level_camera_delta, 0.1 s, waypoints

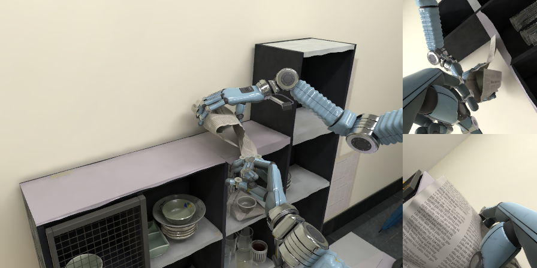R 60 398 995, -30 94 14, -93 -26 -25, 103, tips 16 28 127, 25 152 128, 6 143 128, -11 154 123, -28 146 106. L 84 417 707, -92 0 39, -38 24 -89, 37, tips 16 -63 127, 25 -117 128, 6 -116 127, -9 -63 72, -20 -61 62. Camera 1091, 0 40 92, 100 -1 0

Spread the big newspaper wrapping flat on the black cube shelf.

R500499501500500500485t500506501i500496501m500495500r499501500l500498501 L510470530555517426499t500501500i500500499m500500500r500500500l501500500
